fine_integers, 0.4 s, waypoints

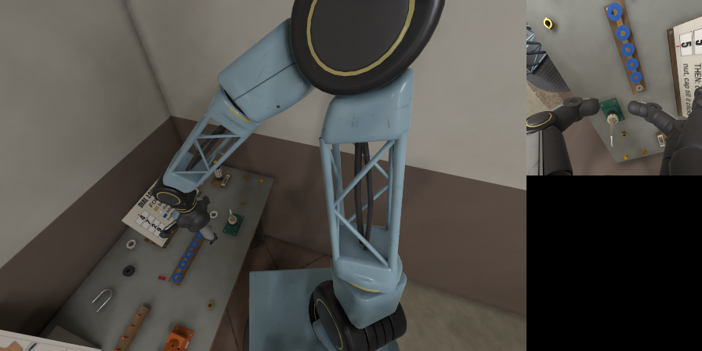R 330 407 154, 2 0 -100, 71 71 1, 41, tips 0 -34 158, 30 124 157, 0 31 160, -30 124 158. Base. Camera 17 200 819, 64 -3 -76, -4 -100 0
32952,40657,15413,11921,28889,111,4124,0,-3386,15756,3034,12413,15733,0,3068,16005,-3034,12371,15794,0,0,0

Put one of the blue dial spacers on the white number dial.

24266,48642,12239,8293,30265,97,4129,0,-3427,15770,3034,12495,15676,0,3081,15996,-3034,12471,15594,-7,0,3
